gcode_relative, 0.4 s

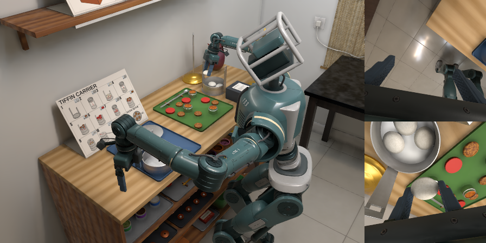R 432 -569 143, 22 17 -96, -61 80 0, 48. L 443 451 242, 1 1 -100, 0 -100 -1, 110. Base. Camera -2 1194 1050, 26 -78 -57, -95 -30 -3

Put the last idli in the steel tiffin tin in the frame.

T1 G91 G1 X0.4 Y-24.7 Z6.9 A0.3 B-0.3 C-3.6 S46.0
